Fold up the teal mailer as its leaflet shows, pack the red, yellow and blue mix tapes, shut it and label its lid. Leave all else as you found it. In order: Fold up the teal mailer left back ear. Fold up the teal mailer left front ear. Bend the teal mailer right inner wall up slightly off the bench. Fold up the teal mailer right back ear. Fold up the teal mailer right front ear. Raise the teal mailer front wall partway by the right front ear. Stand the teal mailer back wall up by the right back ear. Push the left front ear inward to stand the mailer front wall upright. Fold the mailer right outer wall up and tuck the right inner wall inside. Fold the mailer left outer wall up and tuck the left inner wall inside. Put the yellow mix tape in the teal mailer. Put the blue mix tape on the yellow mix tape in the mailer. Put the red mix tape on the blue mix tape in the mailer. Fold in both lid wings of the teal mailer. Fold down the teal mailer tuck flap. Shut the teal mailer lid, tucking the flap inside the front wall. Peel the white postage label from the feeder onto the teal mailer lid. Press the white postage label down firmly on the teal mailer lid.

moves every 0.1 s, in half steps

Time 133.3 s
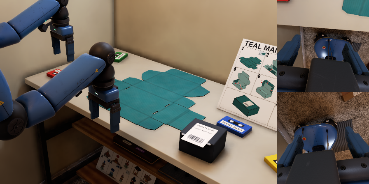C528 R475646473500600500567500426094e424605415 L425627569500600500567500426094e372592514

hold
B501500500
B504499501
R500500500 L500500500 B507498502
B511497502
B515497503
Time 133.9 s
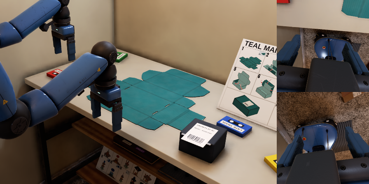C528 R477646475500600500567500426094e426605416 L427627571500600500567500426094e374592516

B518496504
B521496505
B524495505
B526494505
B528494506
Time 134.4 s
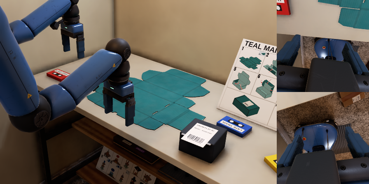C528 R487646483500600500568500427094e437605424 L435627578500600500569500427094e384592522

B530494507
B532493507
B533492507
B534492507
B535493507
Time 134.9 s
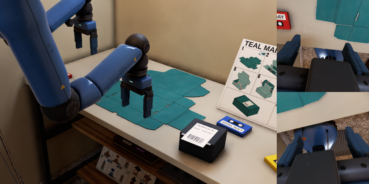C528 R502646496500600500570500429094e453605435 L447627590500600500570500429094e397592532

B535493507
B535493507
B534493508
B533493507
B531493507
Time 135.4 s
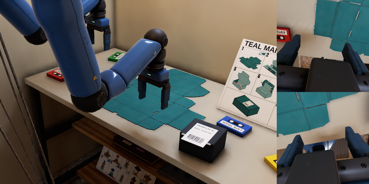C528 R516646510500600500572500431094e470605448 L459627602500600500572500431094e411592543

B530493506
B527494506
B525494505
B522495505
B520496504
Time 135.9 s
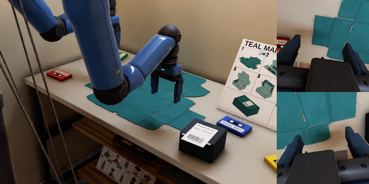C528 R528646521500600500574500433094e482605458 L469627612500600500574500433094e421592552

B517497504
B513497503
B509498502
B506499501
hold
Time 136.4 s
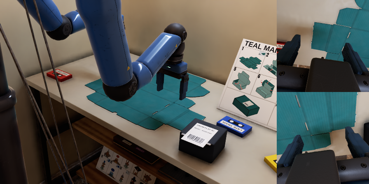C528 R533646527500600500575500433094e488605463 L473627617500600500575500433094e426592556

hold
hold
hold
hold
hold
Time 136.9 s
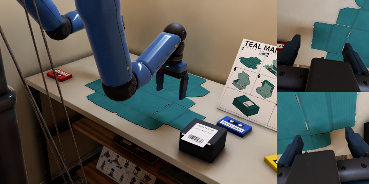C528 R532646526500600500575500433094e488605463 L473627616500600500575500433094e426592556

R466502504507500495500 L509518480502500498500
R432504508512498490500 L517536460503500493500
R426504507514498487500 L521548446506500489500
R438502507512500490500 L522550441506500489500
R464502502507500495500 L522550443505500491500
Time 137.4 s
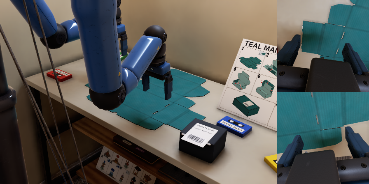C528 R518647528508599509575500434094e479608453 L477637606506600503575497433094e422598546

L523548449505500491500
L523544457505498491500
R502500502 L518534466503498493500
L509516480501500496500
R498498500
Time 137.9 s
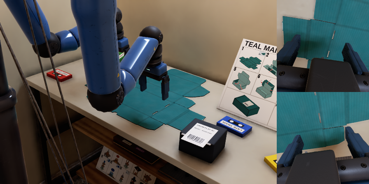C528 R517647528509599510575500434094e478608452 L482647595513599507575495434094e417603537

hold
L498500500
hold
hold
R500514524496500503500 L521522517495502505500
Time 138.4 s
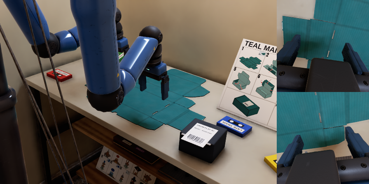C528 R517647529509599510575500434094e478608452 L482647595513599507575495434094e417603537

R501528551493500505500 L542544533491502508500
R501532563493500505500 L550552540490502510500
R501534563493500505500 L548554540490500510500
R501536561493502507500 L540554531493500507500
R501542561493502507500 L524560518496500503500
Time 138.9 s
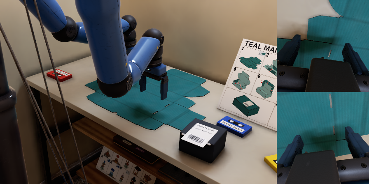C528 R517657545503600503575500434094e485604469 L494662605504600497574495433094e434590552

R499550553495500505500 L512558508498500500500
R498556533496500503500 L503538504
R498552513498500502500 L500518500
R500534502 L498510500
R502520500 L500506498
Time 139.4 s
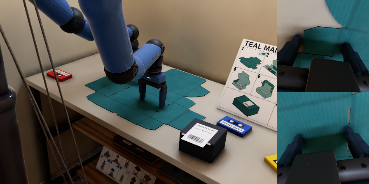C528 R517670553500600499575500433094e488600479 L495671606504600496574495433094e438585557

R500516498
R500514500
R500518500
R500520500
hold
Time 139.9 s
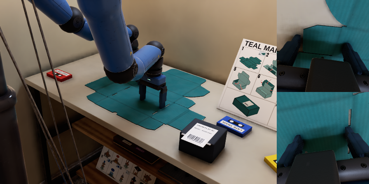C528 R517671553500600500575500433094e488599480 L495671605504600497574495433094e438585557

hold
hold
hold
L510502498
L515502493
L511500496
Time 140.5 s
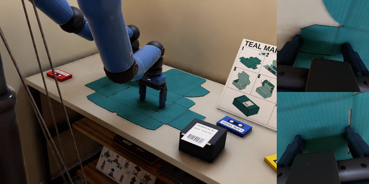C528 R517671553500600500575500433094e488600480 L496671605504600497574495433094e439585556

L508496499
L508492499
L508486497
L509482494
L511480494
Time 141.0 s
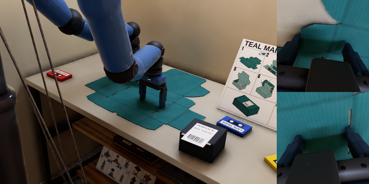C528 R517671553500600500575500433094e488600480 L497667604504600498574496433094e438586555

L515478491
L518476489
L522474486
L523476482
L525478479
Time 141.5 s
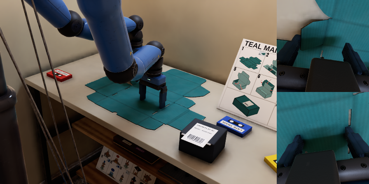C528 R517671553500600500574500433094e488600480 L500659601503600498575496433094e438587553

L522484484495502497500
L499492506492502487500
L475500533490500475500
L465516543489500472500
L468532536489502472500
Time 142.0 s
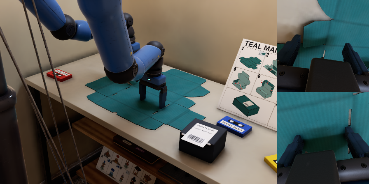C528 R517671553500600500574500433094e488600480 L496658606520598491572479433094e431591553

L485542519489502473500
L504544501492502477500
L520528486496502487500
L527506479
L527480481
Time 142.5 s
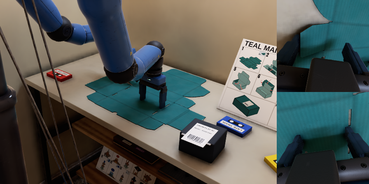C528 R517671553500600500574500433094e488600480 L498664604533593486567466434094e427592554

L526462485
L531458480
L536464475
L539474469498500500500
L541482466498500502500
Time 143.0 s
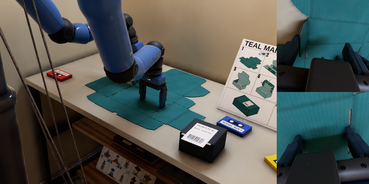C528 R517671553500600500574500433094e488600480 L507654596533593486567466434094e430593550

L541494466496500503500
L541506468
L537518471
L536528473498500502500
L530534476496500503500
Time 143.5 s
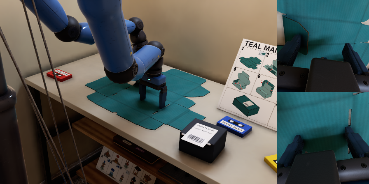C528 R517671553500600500574500433094e488600480 L517657587531594485568467434094e436591548

L523536484
L515538491
L508536497
L504524499
hold
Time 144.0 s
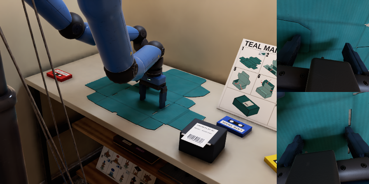C528 R517671553500600500574500433094e488600480 L519665585531594484568466435094e440588549

hold
L503488504
L503472504
L497458509502500502500
L486448513505500507500
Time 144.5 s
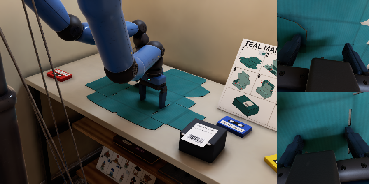C528 R517671553500600500574500433094e488600480 L518657585530594485568468434094e438590548

L466442512508500511500
L443446508511498514500
L428470507509498515500
L422494506506500511500
L409508504504500509500
